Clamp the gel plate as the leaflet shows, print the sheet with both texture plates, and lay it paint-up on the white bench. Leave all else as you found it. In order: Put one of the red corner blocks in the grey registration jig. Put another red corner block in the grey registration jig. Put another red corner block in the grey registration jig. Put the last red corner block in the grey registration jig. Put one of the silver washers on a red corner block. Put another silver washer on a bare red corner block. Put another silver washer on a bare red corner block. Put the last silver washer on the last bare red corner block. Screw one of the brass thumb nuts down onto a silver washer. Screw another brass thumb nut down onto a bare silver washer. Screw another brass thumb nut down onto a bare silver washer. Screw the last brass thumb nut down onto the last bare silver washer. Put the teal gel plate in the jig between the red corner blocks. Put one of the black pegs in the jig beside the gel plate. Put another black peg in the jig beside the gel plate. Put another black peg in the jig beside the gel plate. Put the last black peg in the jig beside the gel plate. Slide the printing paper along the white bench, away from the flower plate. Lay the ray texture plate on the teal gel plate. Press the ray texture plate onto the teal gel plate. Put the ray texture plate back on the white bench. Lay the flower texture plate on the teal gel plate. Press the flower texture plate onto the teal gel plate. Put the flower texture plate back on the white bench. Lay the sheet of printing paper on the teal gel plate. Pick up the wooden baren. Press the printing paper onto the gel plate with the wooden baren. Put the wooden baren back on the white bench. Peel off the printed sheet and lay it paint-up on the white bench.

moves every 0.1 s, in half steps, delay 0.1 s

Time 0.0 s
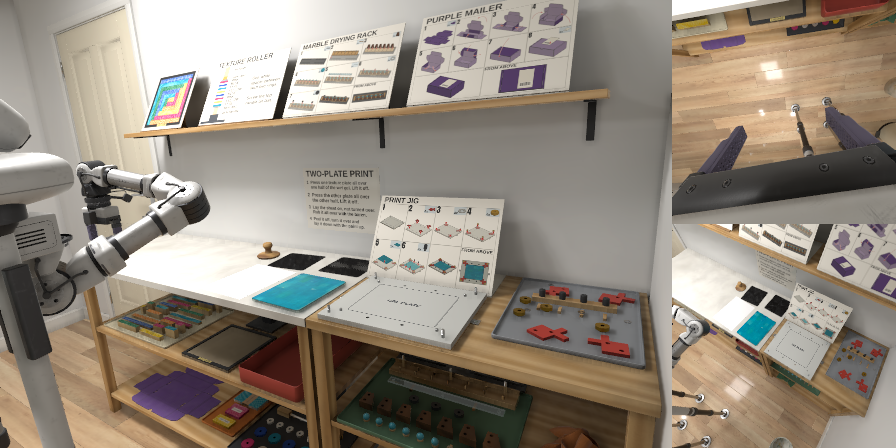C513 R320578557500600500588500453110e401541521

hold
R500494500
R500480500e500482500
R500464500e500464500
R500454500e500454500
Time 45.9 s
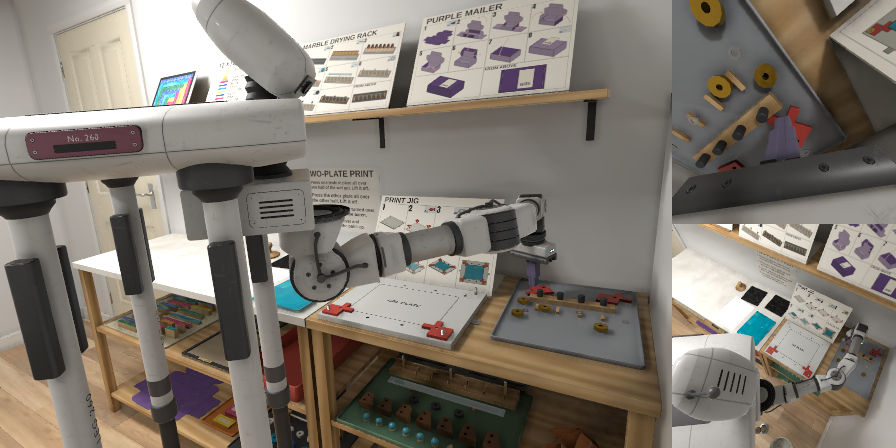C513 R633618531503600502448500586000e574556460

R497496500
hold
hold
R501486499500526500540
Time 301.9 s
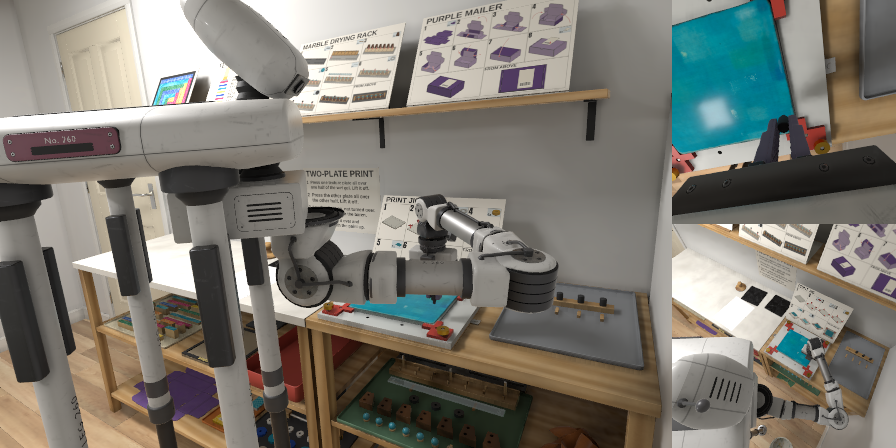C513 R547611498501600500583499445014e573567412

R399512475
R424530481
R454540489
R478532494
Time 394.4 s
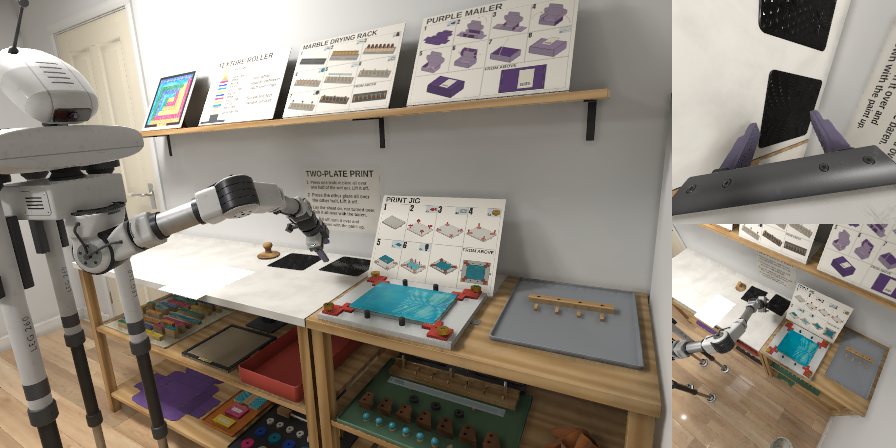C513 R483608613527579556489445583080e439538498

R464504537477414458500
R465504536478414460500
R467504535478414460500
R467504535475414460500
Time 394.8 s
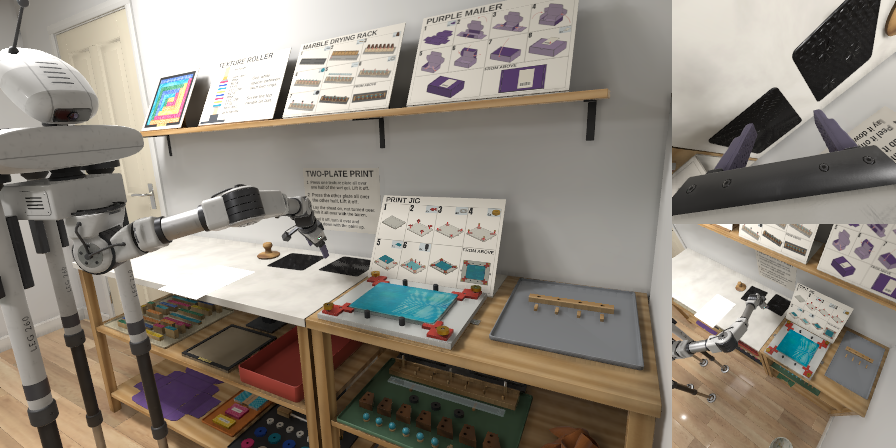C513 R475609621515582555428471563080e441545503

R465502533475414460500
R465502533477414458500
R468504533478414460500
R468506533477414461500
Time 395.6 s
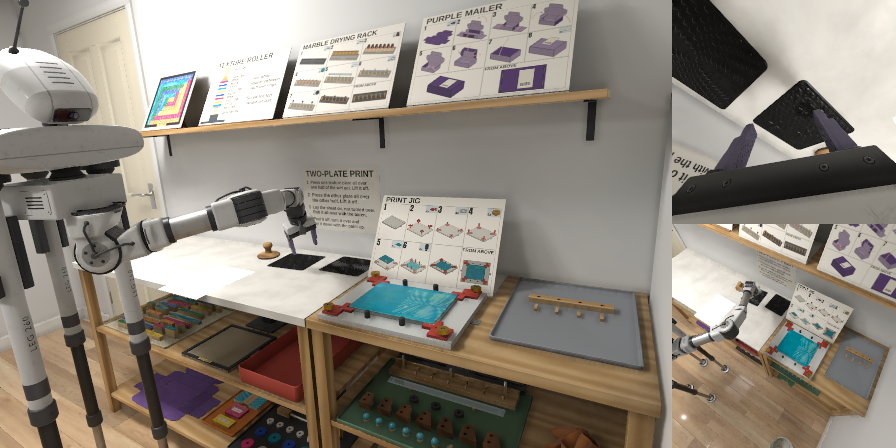C513 R461610636509593535427531438080e437548525

R471502533478414460500
R471502533477416458500
R471502533477416458500
R472502535475416460500
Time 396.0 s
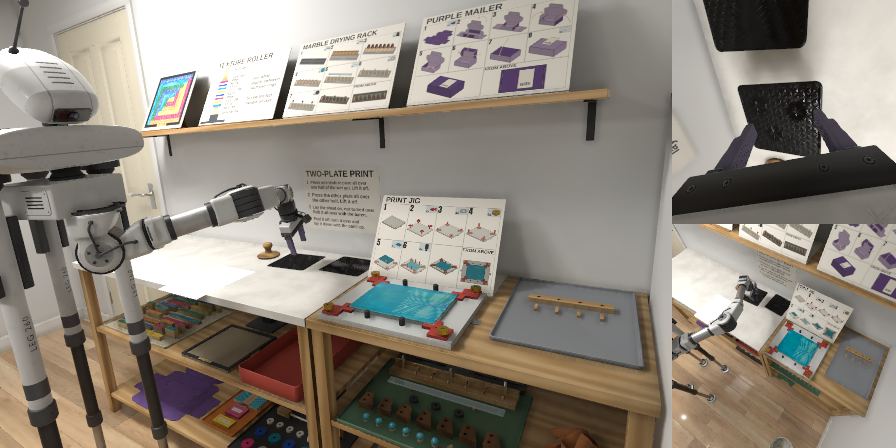C513 R455611642517594529480532407080e433547536

R472502535475414460500
R474500536475414460500
R474498536478414460500
R475500535478420463500
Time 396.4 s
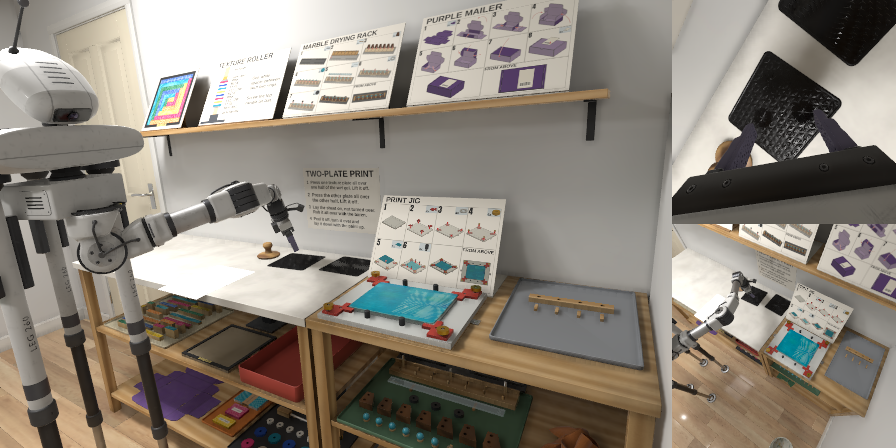C513 R449611650528592526547511412080e428545545

R484502521486450477500
hold
hold
R500500500500500500500
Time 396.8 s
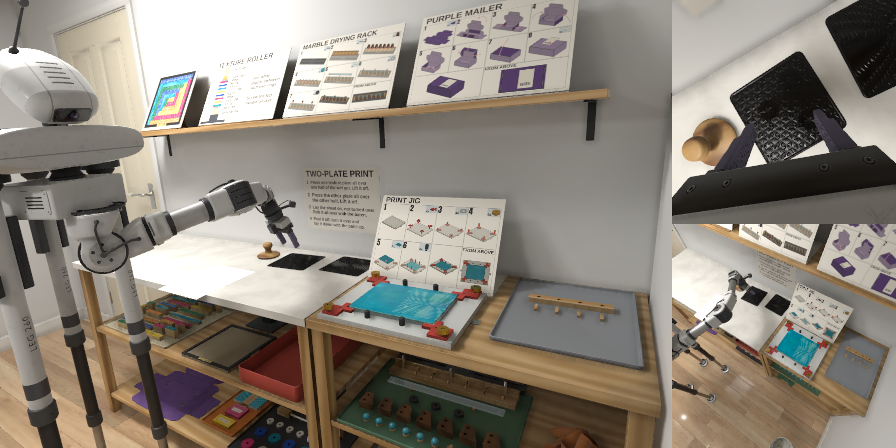C513 R447611652532591527565500424080e427545547

hold
hold
hold
R514536512
R526570522
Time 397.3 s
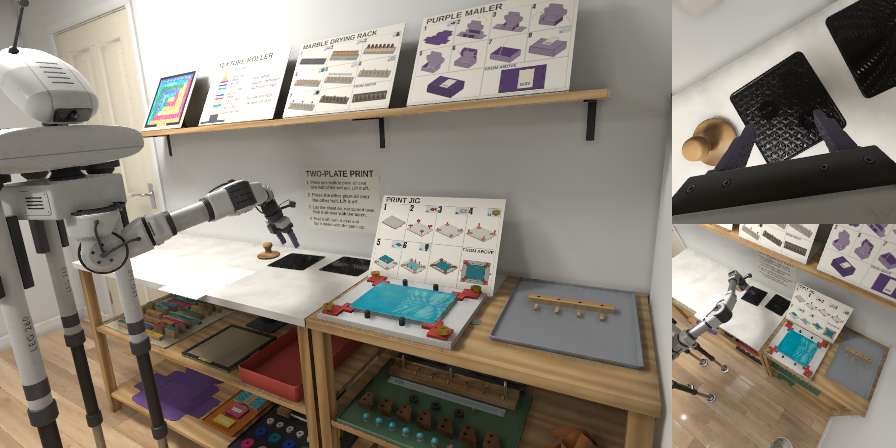C513 R448611653532591527566500424080e426546548

R525580523501500499500
R519562517
R510542507
R503528503
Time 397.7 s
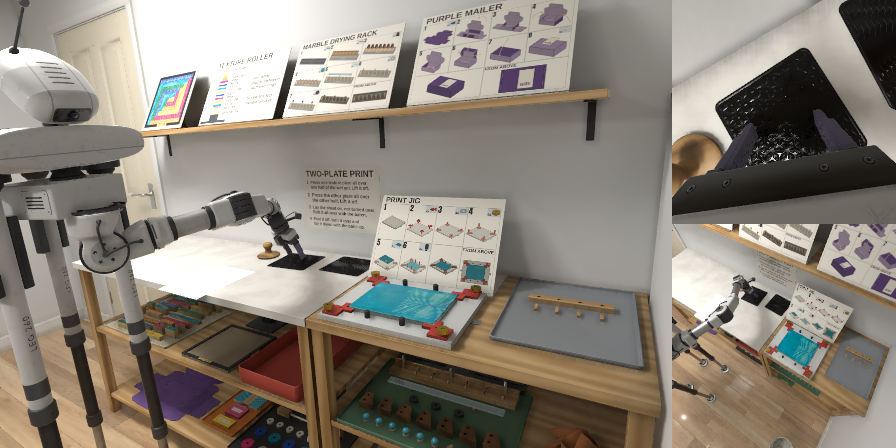C513 R453626657532591528565500424080e424556552

R500514500
hold
hold
R492508466
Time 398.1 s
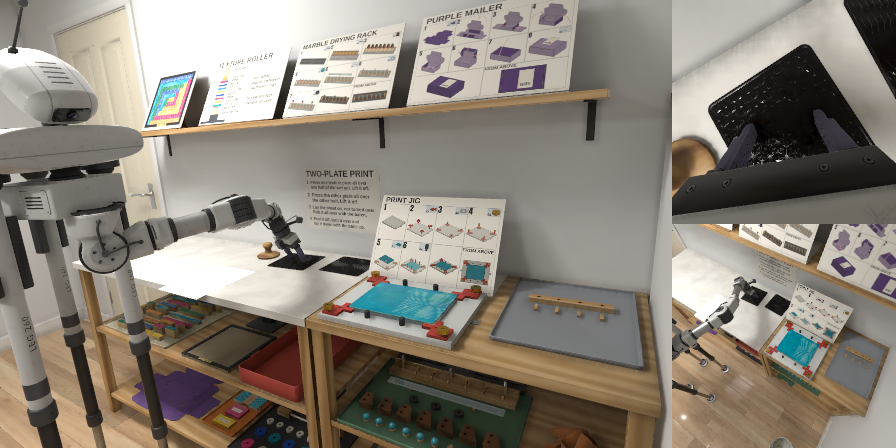C513 R453628657532590529566500425080e425556552

R485510432
R482510412
R479508412
R476508415
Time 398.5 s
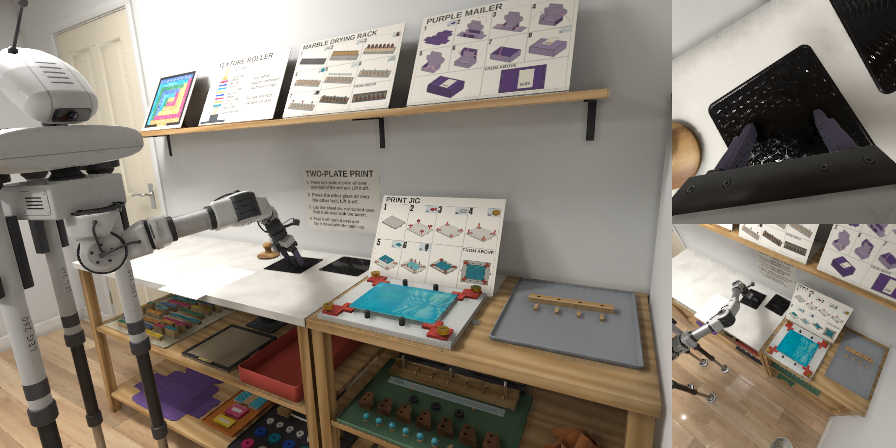C513 R449628642533590529566500425080e432550538

R472508416
R465508417499502501500e515466441
R461506418499504501500
R458506421497504503500
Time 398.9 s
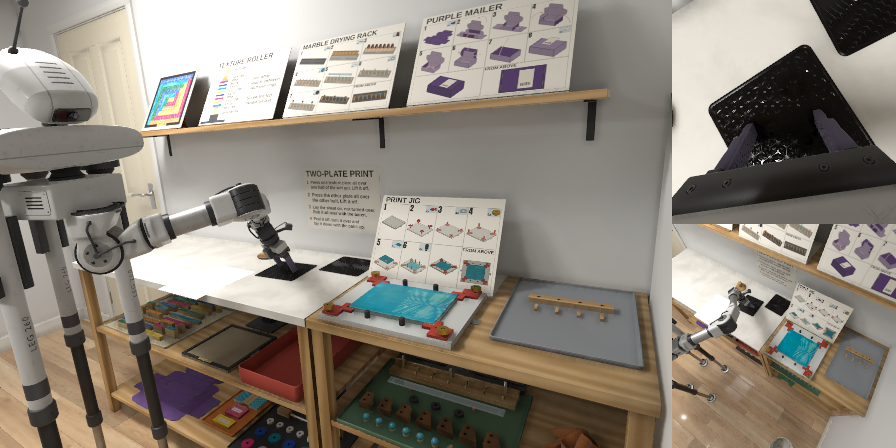C513 R442628625533590529565500424080e436542525

R461506427
R474506453499502501500
hold
R499506496
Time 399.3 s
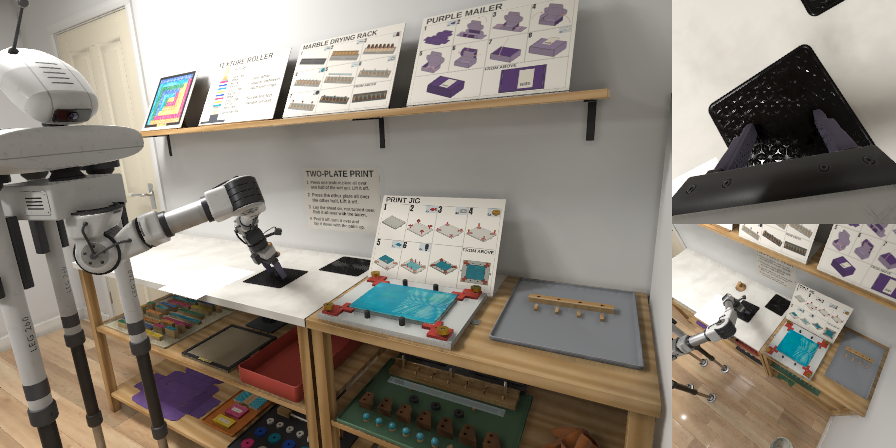C513 R437628615533590528564500423080e437539518

hold
R496506493
R482508467499502501500
R466510438
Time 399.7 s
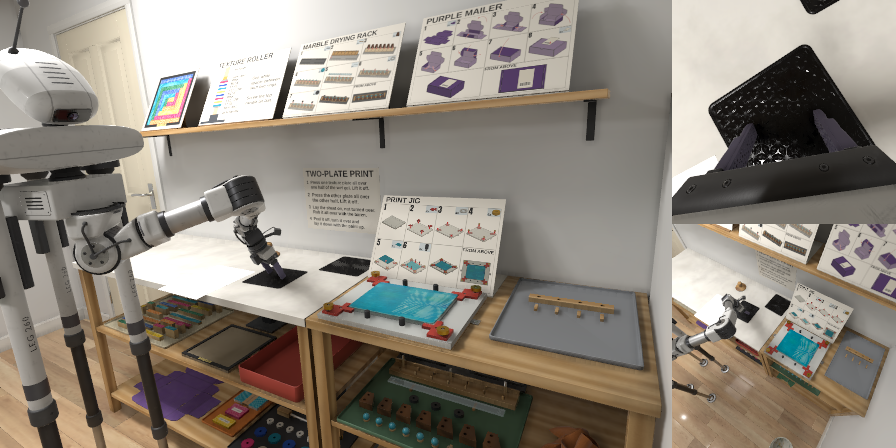C513 R435628612533590528564500423080e437538517

R458512424499504501500
R455512421
R457512420499504501500e510512444
R457512420e513524438
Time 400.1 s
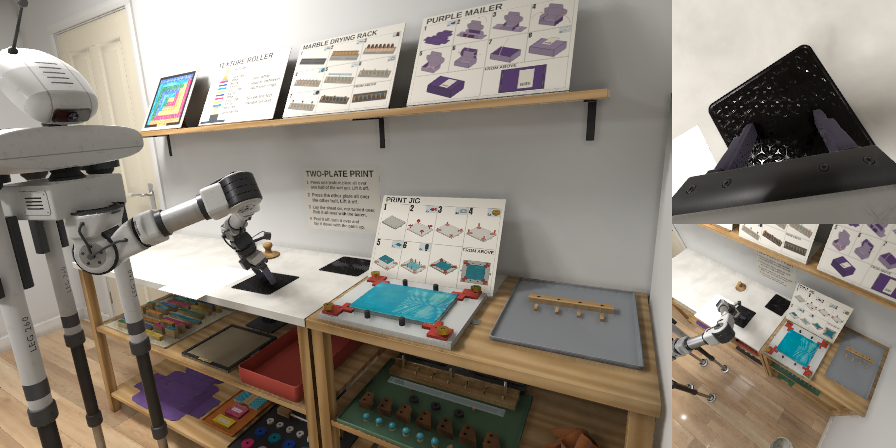C513 R426629597534590527562500422080e438536506

R458512421500504503500
R456512423498504504500
R455512421497504503500
R458512427498504504500
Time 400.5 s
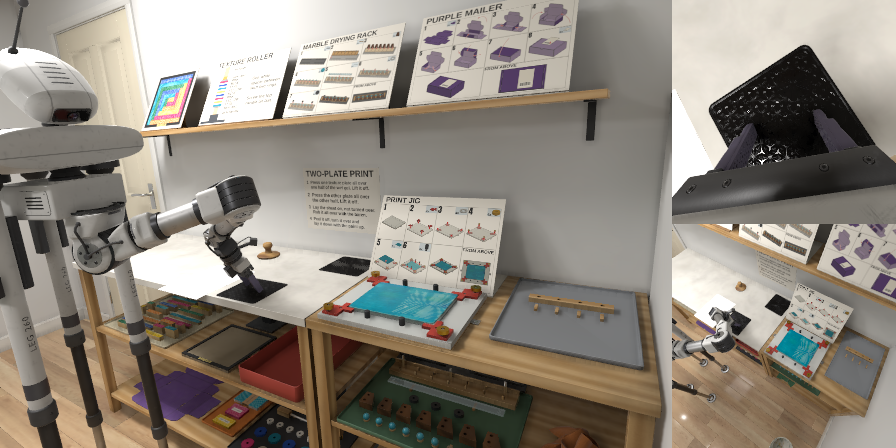C513 R417629581535590526561500420080e438536496

R473512451
hold
R499512493
hold
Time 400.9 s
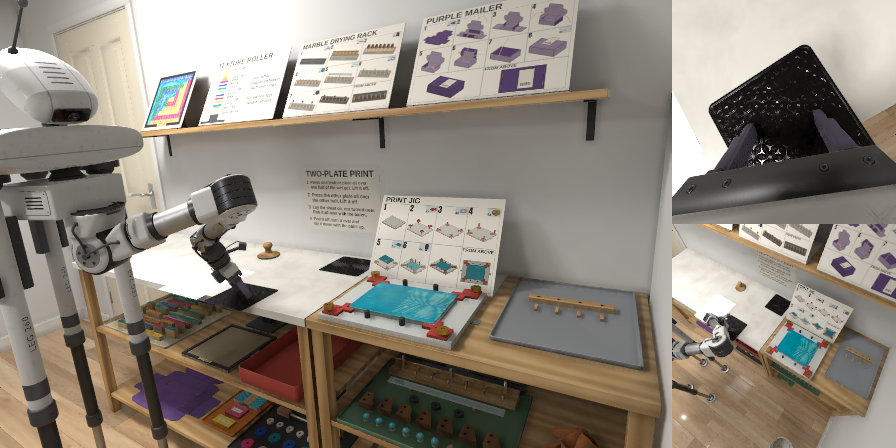C513 R414629575535590526560500420080e438535492

R499510496499502501500
R499498496e506520489
R499486496e508526473
R501474499e502508476
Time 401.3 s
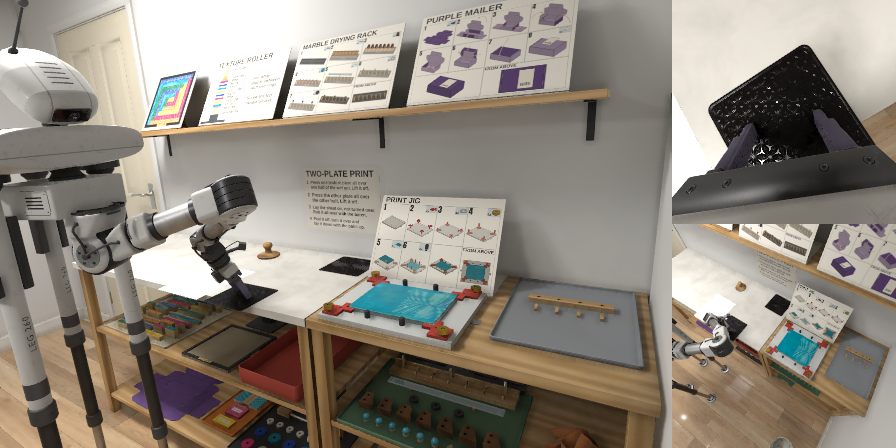C513 R414628575535590525559500420080e439538490

R501466499
R500452500e493482481
R500444500e498500472
R501462499e500514480
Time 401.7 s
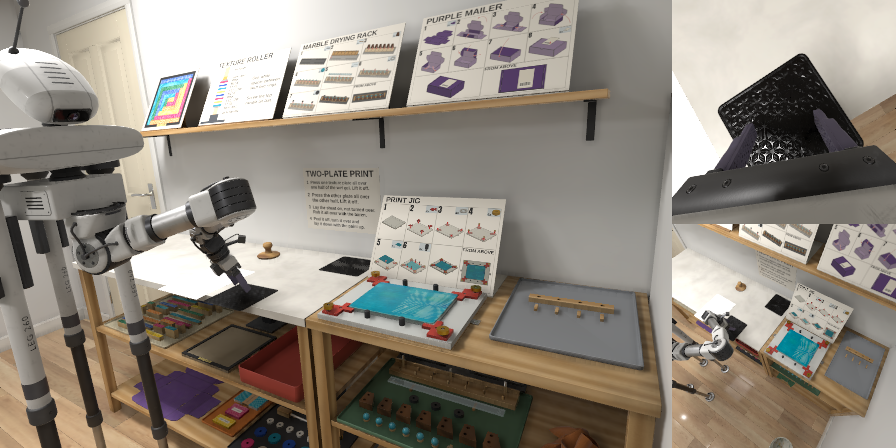C513 R414620575534590525559500420080e438537486

Re502508493
hold
hold
hold
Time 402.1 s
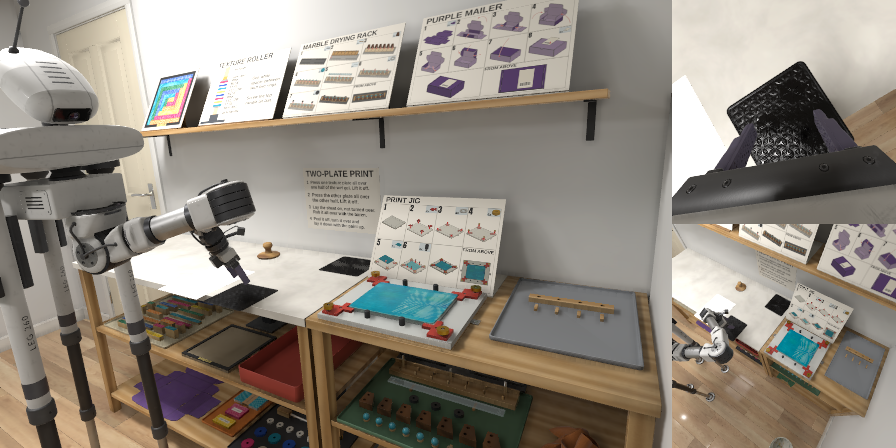C513 R414616574534591525559500420080e438538485

B497501502
B490504507
B481508513
B472511518
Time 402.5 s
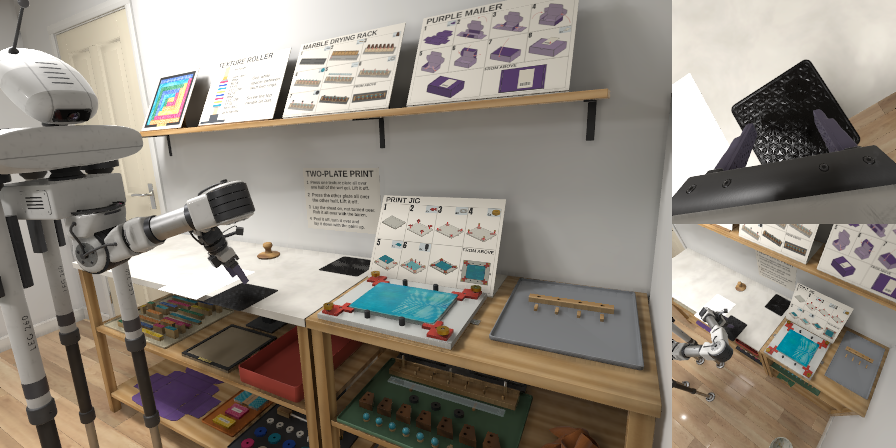C513 R410617579534590526561500421080e435538490

B465514522
B459516526
B453518530
B447519534
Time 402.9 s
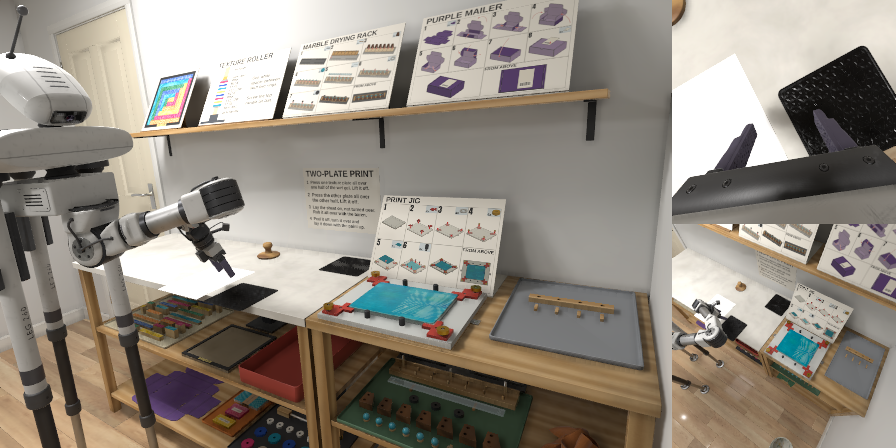C513 R391617600532591528567500426080e423538513

B443521537
B439523539
B436524541
B433524542
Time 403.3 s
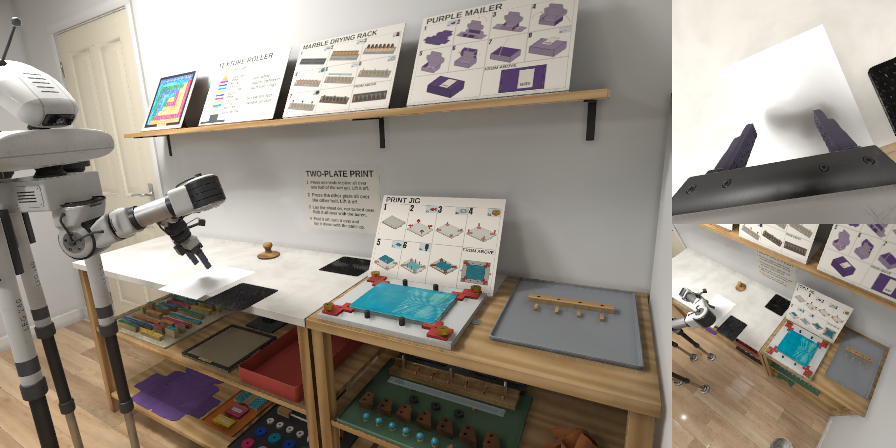C513 R359617627528591532575500434080e401538544

B432524543
B433524543
B434524543
R500500500 B436524542
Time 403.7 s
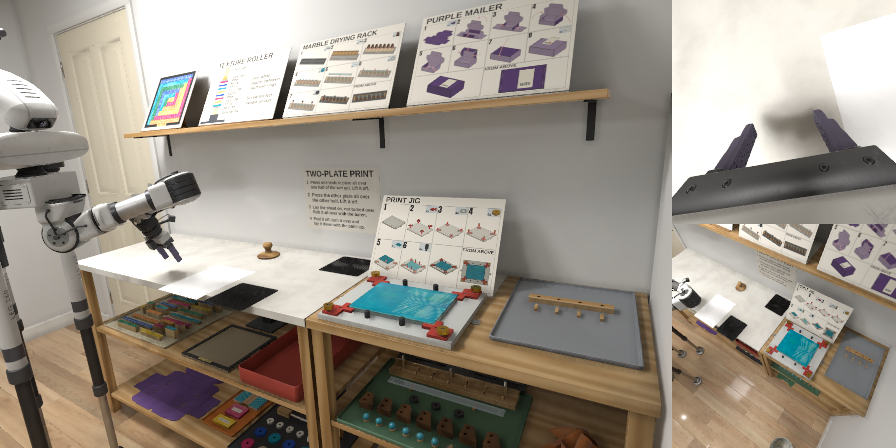C513 R316617656524591535584500445080e373538576

B438523540
B442521537
B447520534
B452518531
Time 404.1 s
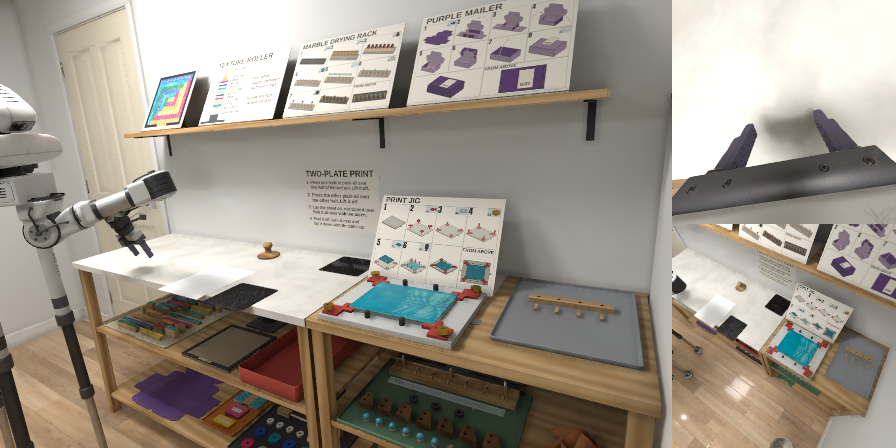C513 R280616673520590538589500454080e344538602

B458516527
B465513522
B473511518
B480508513
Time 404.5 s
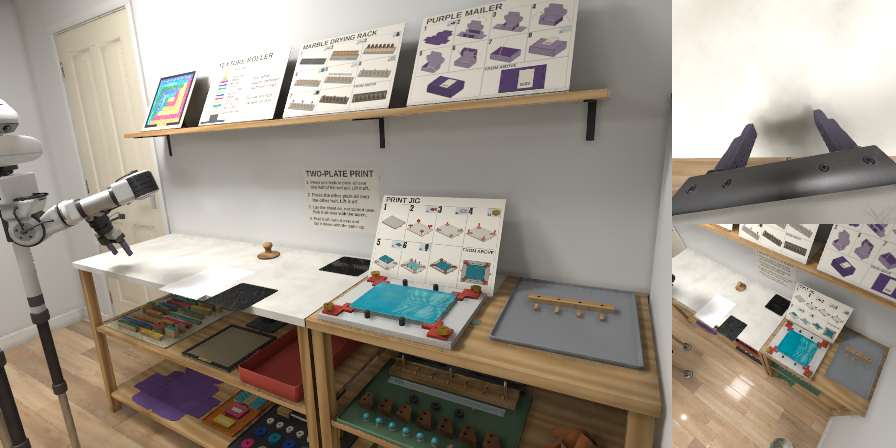C513 R259616682517590539592500460080e326538615

B488505508
hold
hold
hold
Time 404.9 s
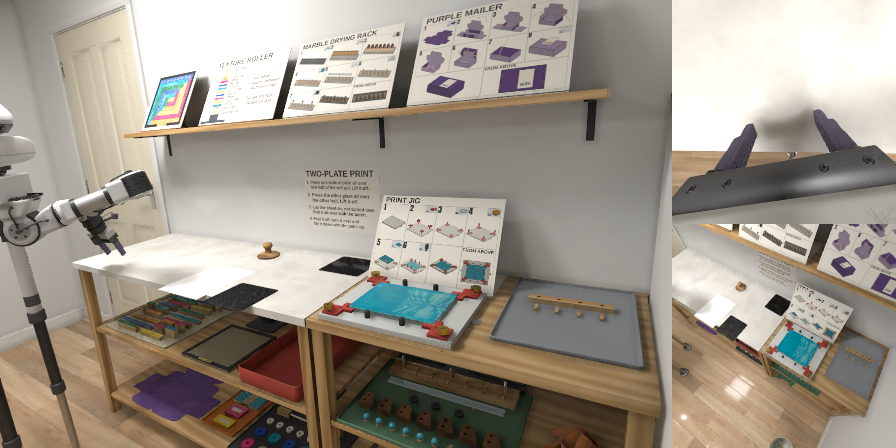C513 R256617683517590539592500461080e322538618

hold
hold
hold
R500500500500500500460
R500500500500500500460
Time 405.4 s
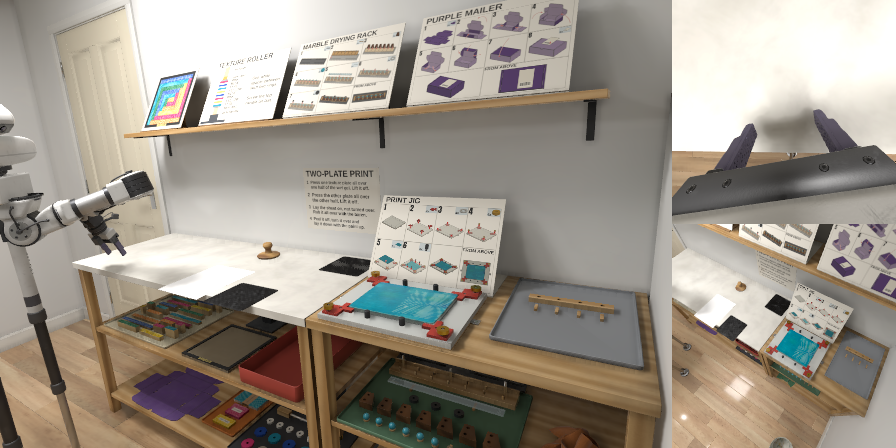C513 R256616683517590539592500461080e322538618

R500500500500500500460
hold
R500500500500500500470
hold
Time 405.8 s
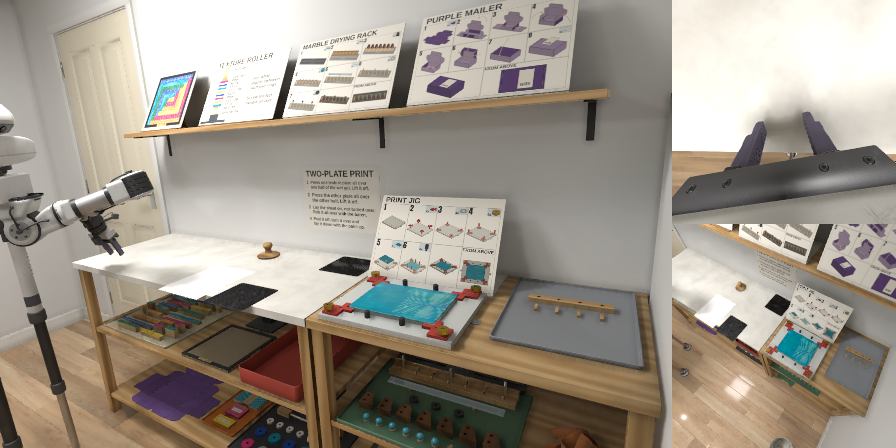C513 R256616683517590539592500461036e322538618

hold
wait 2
R508500503500506503500
R525498509500520508500
R551498515500538517500
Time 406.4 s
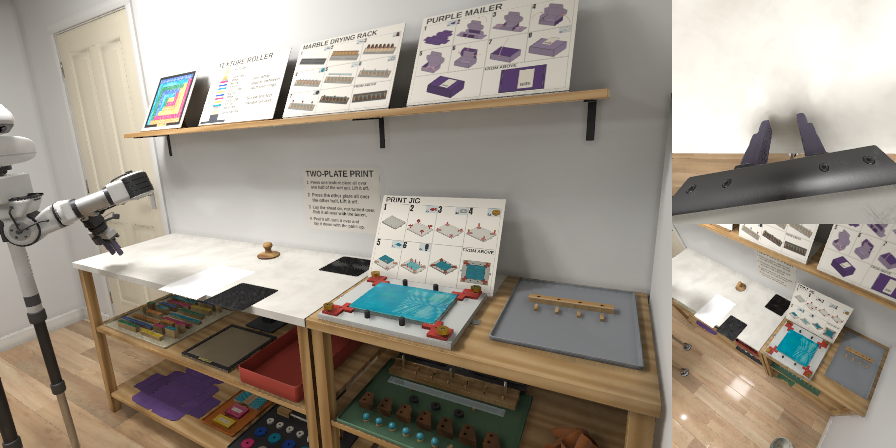C513 R258616684517591538589502455036e323538616

R576496522501558524500
R603494521502576531500
R626492516503590538500
R646490508505602545500
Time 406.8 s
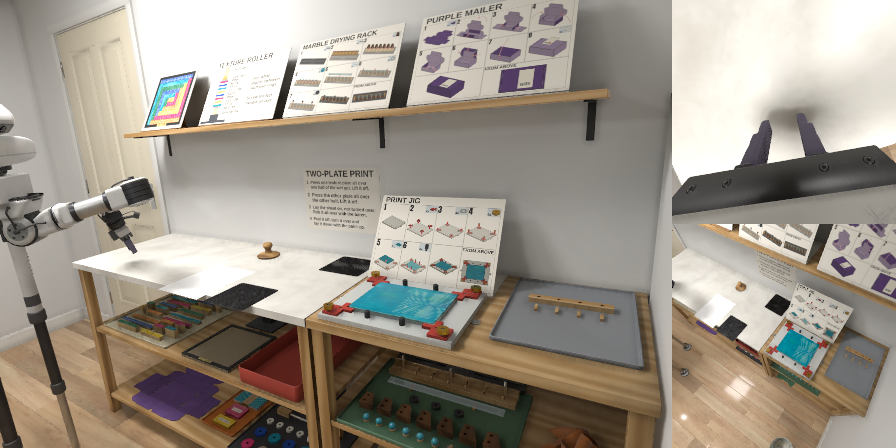C513 R279615688514594531552520417036e328544602

R661488495507610548500
R672484480509612550500
R675482463512612553500
R671482447513610551500
